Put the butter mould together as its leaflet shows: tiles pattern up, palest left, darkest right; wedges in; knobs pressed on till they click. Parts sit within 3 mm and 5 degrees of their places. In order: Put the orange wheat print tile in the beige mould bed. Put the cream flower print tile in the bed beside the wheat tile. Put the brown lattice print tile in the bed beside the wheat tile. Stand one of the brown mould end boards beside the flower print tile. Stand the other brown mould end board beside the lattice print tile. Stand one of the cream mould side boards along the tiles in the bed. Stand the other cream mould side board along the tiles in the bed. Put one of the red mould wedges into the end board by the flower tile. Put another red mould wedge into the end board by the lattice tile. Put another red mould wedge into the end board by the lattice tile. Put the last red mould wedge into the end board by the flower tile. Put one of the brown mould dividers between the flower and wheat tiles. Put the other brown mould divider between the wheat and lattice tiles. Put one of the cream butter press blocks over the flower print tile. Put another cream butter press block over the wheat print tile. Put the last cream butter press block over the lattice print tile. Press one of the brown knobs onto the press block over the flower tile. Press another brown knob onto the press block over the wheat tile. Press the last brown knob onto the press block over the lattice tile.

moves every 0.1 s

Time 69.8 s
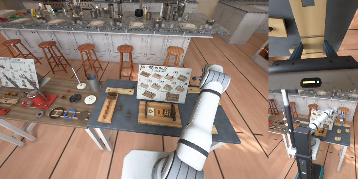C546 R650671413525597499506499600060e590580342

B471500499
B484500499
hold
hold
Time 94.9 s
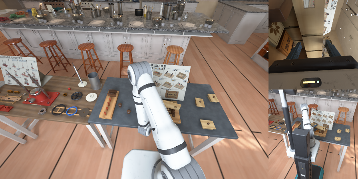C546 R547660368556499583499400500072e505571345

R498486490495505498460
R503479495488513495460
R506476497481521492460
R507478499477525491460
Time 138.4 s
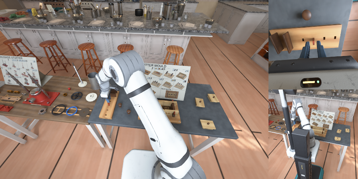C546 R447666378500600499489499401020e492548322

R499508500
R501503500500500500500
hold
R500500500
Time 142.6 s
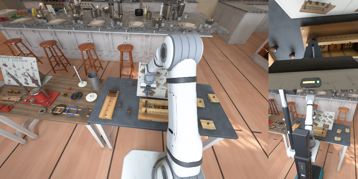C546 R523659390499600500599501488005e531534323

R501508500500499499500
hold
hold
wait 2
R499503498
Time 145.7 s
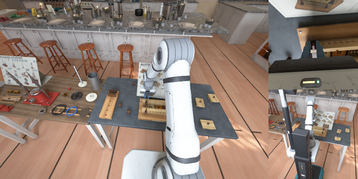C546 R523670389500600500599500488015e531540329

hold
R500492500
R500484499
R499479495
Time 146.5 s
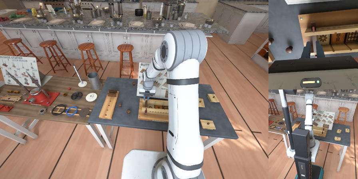C546 R520660376500600500599500488015e530531318

R489499453
R491504461
R493509471
R496511484
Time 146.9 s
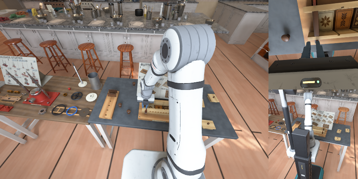C546 R517662361500600500599500488015e528526311

R498510494
R500508499
R500507500
hold
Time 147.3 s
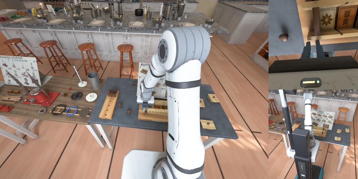C546 R516666360500600500599500488015e527527313

hold
hold
R496493503500497500500
R490487507500493500505
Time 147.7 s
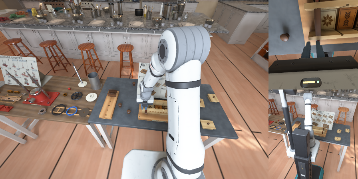C546 R515664361500600500600500491015e527527312

R476488515500484500500
R463493523500476500500
R456498529500471500500
R454499530500470500500
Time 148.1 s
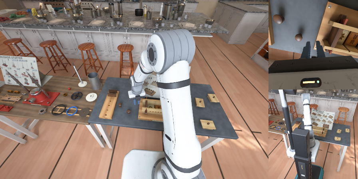C546 R499661371500600500596500527020e521530314

R453499529500469500500
R453500530500469501500
R454501530500470501500
R454500530500470501500
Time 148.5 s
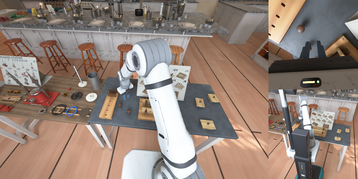C546 R479661384500600499575501567020e510538322

R453499530501470500500
R453500530501469500500
R454501529500469500500
R456502529500471501500
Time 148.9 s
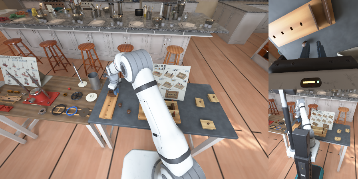C546 R459662396500600499537501593020e500550329

R460507526500474501500
R467514521500478500500
R480517512500487500500
R492516505501495501500
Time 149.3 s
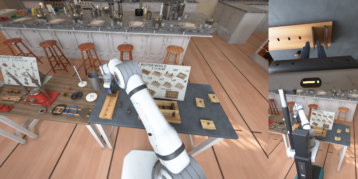C546 R448667403500600499511501599020e492564334

R500508501
R501503500
hold
hold
R500507499
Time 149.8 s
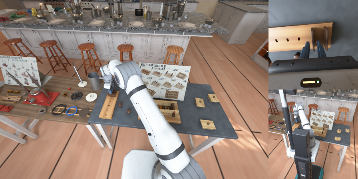C546 R447669404500600500511500599020e492565335

R500515499
R500519500
R500515500
R500509500
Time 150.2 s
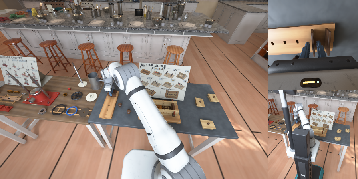C546 R447676403500600500511501599020e491568337

R500503500
hold
R500499500500500500480
hold
hold
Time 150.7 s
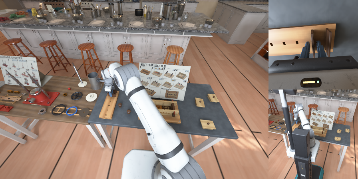C546 R447677404500600499511501599018e491569337

hold
hold
hold
hold
hold
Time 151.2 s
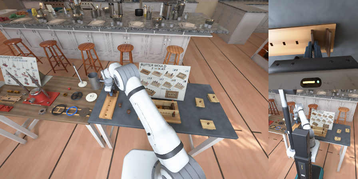C546 R447677404500600499511501599005e491569337

R500491500
R501481499
R502471499500501500500
R505466498500503500500
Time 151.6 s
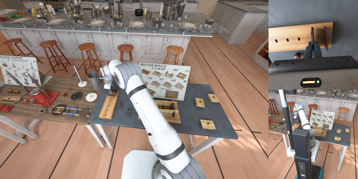C546 R448669403499600500512500599005e492565335

R515461495500508500500
R527461490499513500500
R538470486499518500500
R544482484500521499500
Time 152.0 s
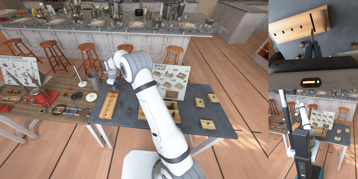C546 R460654399499600500533501594005e500551329

R548491483500523499500
R550494482500525500500
R551496482500525500500
R551497482499525500500
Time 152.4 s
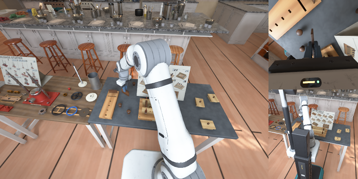C546 R482651392499600500565500576005e511539323

R550498482499525500500
R549499483500524499500
R549499482500524499500
R550500482500525500500
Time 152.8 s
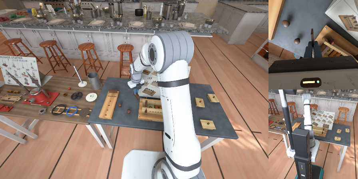C546 R503651384499600500588501547005e522531317

R551500482500525500500
R551500482499525500500
R550500482499524499500
R548501483500523499500
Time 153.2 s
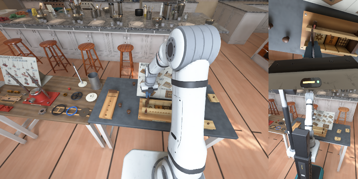C546 R525651377499600500599501512005e532527312

R543503485500521499500
R537506487500519500500
R525510491499512500500
R512511496500506499500
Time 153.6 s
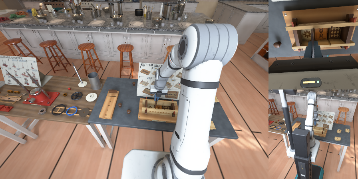C546 R538654373499600500599501489005e539525311

R503508499500502499500
hold
hold
hold
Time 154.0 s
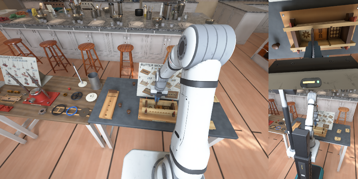C546 R539656372500600500599500488005e539526312

R500501500497499501500
R501502500494499501500
R501504500
R500504500
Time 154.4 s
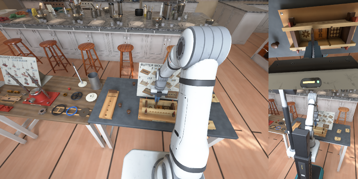C546 R539657372499600494599501489005e540528314

R500503500
R500502501
R500503501501500500500
R499503499503500499500
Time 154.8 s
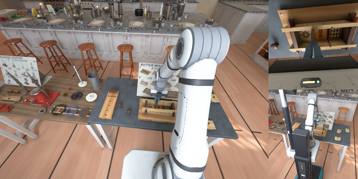C546 R539658373499600495599501489005e540528315

hold
hold
R501500500
hold
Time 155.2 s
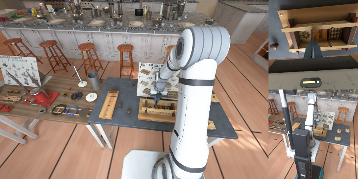C546 R539659372500600497599500489005e539528314

hold
hold
R500505499502500500500
R499511499
R499519499502500500500
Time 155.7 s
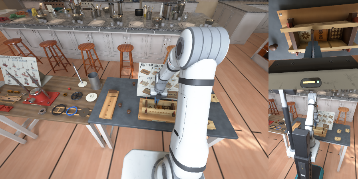C546 R539661372500600499599500489005e539528316

R500524500
R500522500
R500517499500501500500
R500512499
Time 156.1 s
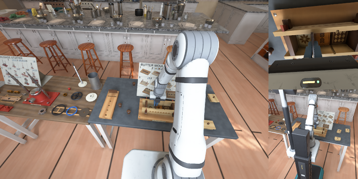C546 R539670372500600500599500489005e539533321

R500509500
R500505500
R500502500
hold
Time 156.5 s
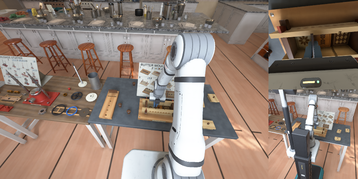C546 R539673372500600500599500488005e539534323

hold
R500499500500500500510
hold
hold
R500500500
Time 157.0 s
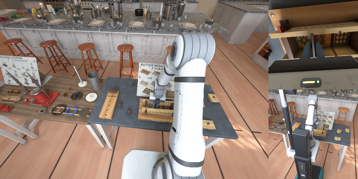C546 R539672372500600500599500488015e539534323

hold
hold
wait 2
R500491500
R498481501500499500505
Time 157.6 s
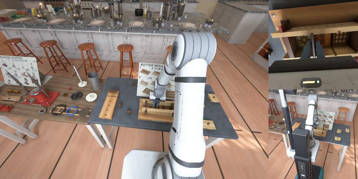C546 R539670372500600500599500488015e539533322

R489476505500494500500
R477476511500488500500
R464484517500482500500
R455492521500478500500
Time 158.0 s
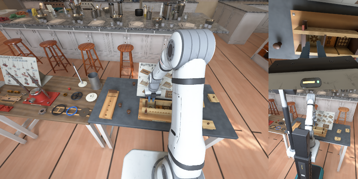C546 R527662378500600500600500509020e535530318

R450498524499476500500
R449500525500475500500
R449500525500474501500
R449500524500474501500
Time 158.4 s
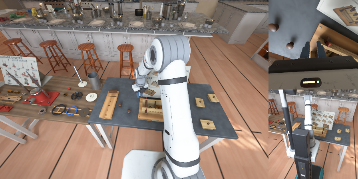C546 R505661388500600499589500545020e524536324

R450500524500475500500
R450500524500475500500
R450500525501475501500
R449500525501475501500
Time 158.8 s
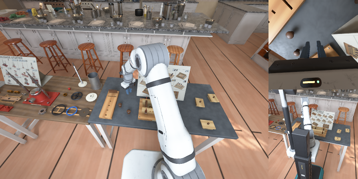C546 R484662398500600500566500575020e513544329

R449500525500475500500
R449500524500475500500
R450500524500475501500
R451502524500475501500
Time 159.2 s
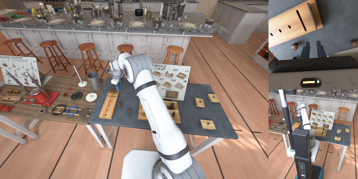C546 R462662409500600499534501594020e501557335

R456507522501478500500
R463513518501482500500
R478516511500489501500
R491516504500495501500
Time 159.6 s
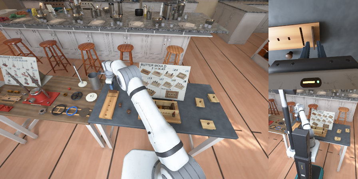C546 R449667415500600499512501599020e493573340

R499509501
hold
R500500500
hold
R500501500
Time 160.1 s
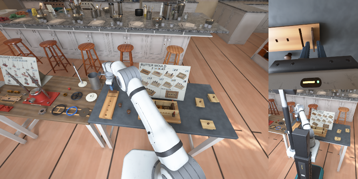C546 R449669415500600499511501599020e492575341

R500507500
R500514500
R500518500
R500516499
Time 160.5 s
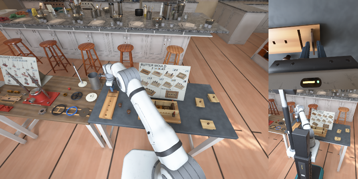C546 R448674415500600499511501599020e492578342

R500509499
hold
hold
R500500500500500500480
hold
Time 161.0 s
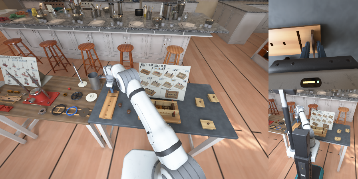C546 R448676415500600499511501599020e492579342

hold
hold
hold
hold
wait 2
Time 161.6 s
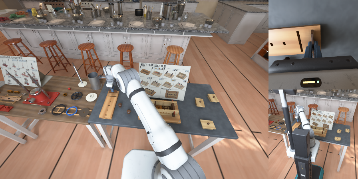C546 R448677415500600499511501599005e492579342

R500490500
R501480500
R503469499500501500500
R507463496500503500500
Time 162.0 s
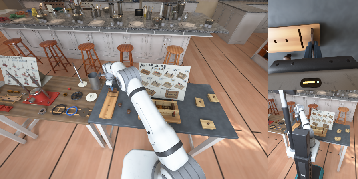C546 R449669415500600499512501599005e493574341

R518460492500508500500
R531463486500513500500
R542473482500517500500
R547484480500520499500
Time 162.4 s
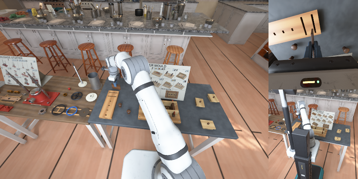C546 R461654410499600500529500596005e501557335

R550491479499521499500
R551494478499521500500
R552496477500522500500
R552497477500522500500
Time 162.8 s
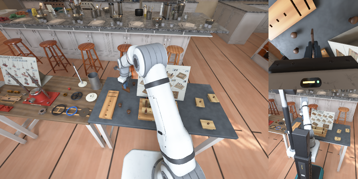C546 R480652402499600500554501584005e512543327

R551498478499522499500
R551499479499522499500
R550499478500521500500
R550499478500521500500
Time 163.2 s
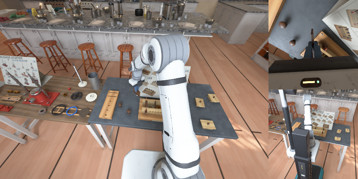C546 R505651391499600500581501559005e524534321

R551499478500521500500
R552500479499522499500
R552500478499522499500
R551500478500522500500
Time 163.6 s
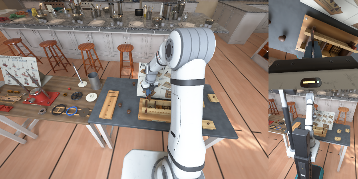C546 R527651382499600500596501530005e534528315

R551500478500521500500
R550501479500521499500
R545504481499519499500
R539506483500516499500
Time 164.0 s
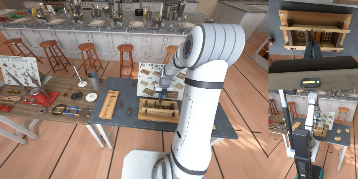C546 R548652374499600500600501499005e543525310

R526509489500511499500
R513511494500506500500
R504508498
hold
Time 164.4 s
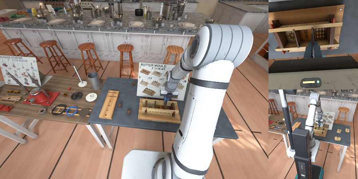C546 R555656370499600500599501488005e547526310

hold
hold
R500501501497500500500
R500502501494499501500
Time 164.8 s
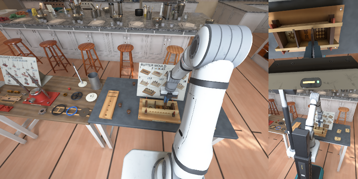C546 R555656371499600498599500488005e547526312

R500504501
R500504501
R500503501
R500502501
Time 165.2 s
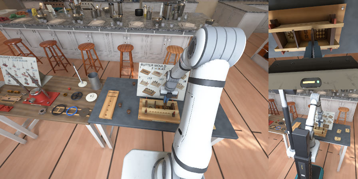C546 R555657371499600495599501489005e547528314

R500503500501500499500
R500503499503500499500
R500502499
hold
